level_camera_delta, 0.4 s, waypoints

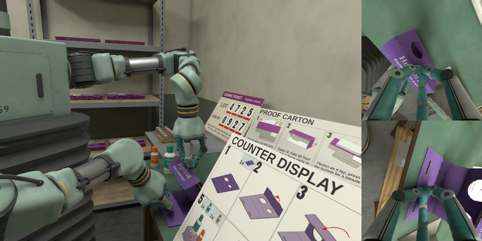R -36 397 606, 39 81 44, 87 -48 11, 0, tips 0 -3 145, 8 6 146, -6 8 145. L 40 278 641, 10 99 4, 94 -11 32, 0, tips 0 8 146, 7 -3 145, -7 -2 145. Base. Camera 413, 1 22 98, 100 -3 0

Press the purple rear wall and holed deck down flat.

R470495489500500500500t500506497i493495495m505493497 L449525482508500479500t500496499i494502497m506502497 B500500500
